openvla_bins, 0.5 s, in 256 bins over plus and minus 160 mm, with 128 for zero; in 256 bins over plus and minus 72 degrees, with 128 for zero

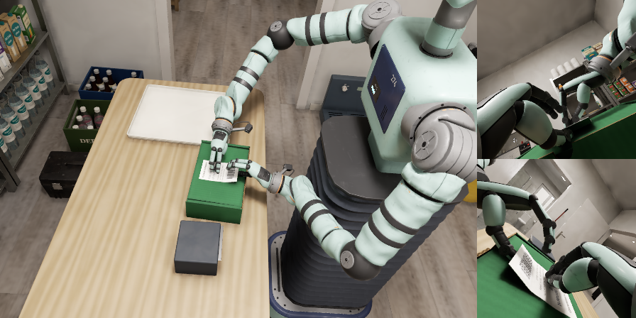R -66 30 1086, -14 96 23, -21 20 -96, 0, tips 12 40 103, 19 44 106, 3 41 105. L -14 29 1073, -85 -1 52, 44 52 73, 28, tips 12 -17 104, 18 -58 105, 3 -58 105. Base. Camera 919, 8 -67 -74

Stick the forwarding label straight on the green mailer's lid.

128 128 128 128 128 128 0 128 128 128 128 128 128 128 128 128 141 127 125 128 128 128 95 129 125 129 128 128 128 128 128 128 128 128 128
